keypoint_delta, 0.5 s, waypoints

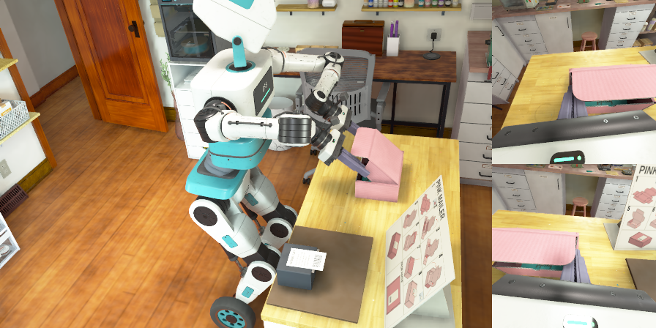R 294 961 1272, 74 62 -27, -38 5 -92, 2. L 356 962 1446, 75 61 -25, -28 -5 -96, 2. Base. Camera 1846, -6 57 82, 99 11 0

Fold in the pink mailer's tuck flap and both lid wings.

R498518500510484492514484500 L499516500511484500509484492 B500500500
